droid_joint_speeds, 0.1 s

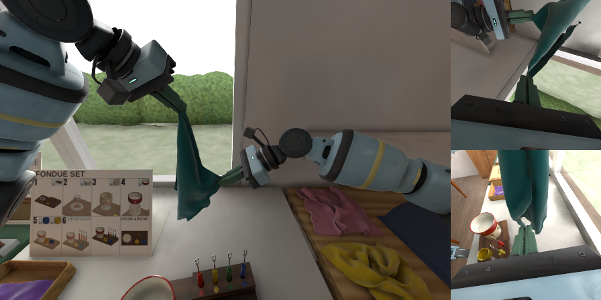R joints 116 35 -85 96 123 -47 -45, 524 6 297, 2 83 -56, 100 4 9, 2. L joints 116 27 -40 99 75 -101 -123, 541 105 499, 56 -44 -70, 25 90 -36, 2. Torso joints 429. Base. Head 0 29. Camera 193 0 576, 88 0 -48, 0 -100 0

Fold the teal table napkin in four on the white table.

[0.25, 0.01, -0.10, -0.09, -0.12, -0.25, 0.13, 1.00, 0.30, 0.04, -0.46, -0.21, 0.09, 0.10, 0.51, 1.00, -0.004, 0.000, 0.000, 0.00, 0.00, 0.00]
